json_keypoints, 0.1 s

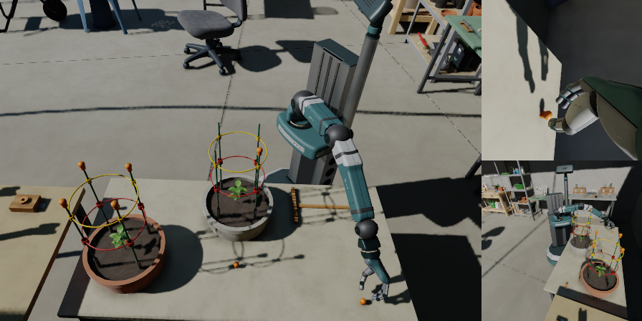R 304 762 698, 50 16 -85, -32 95 -1, 34, tips 15 23 124, 24 72 125, 6 71 125. Base. Camera 993 978 1911, -37 -60 -71, -86 51 2
{"arm": {"points": [243.7, 742.8, 800.2, 312.5, 737.0, 698.5, 295.5, 787.9, 698.2], "thumb": [15.2, 22.7, 124.2], "index": [24.0, 71.6, 125.3], "middle": [6.0, 71.1, 125.0]}, "base": [0.0, 0.0, 0.000]}

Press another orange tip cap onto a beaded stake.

{"arm": {"points": [244.1, 743.1, 799.4, 312.8, 737.3, 697.6, 295.9, 788.3, 697.5], "thumb": [15.3, 22.5, 124.3], "middle": [6.0, 71.2, 125.0]}}
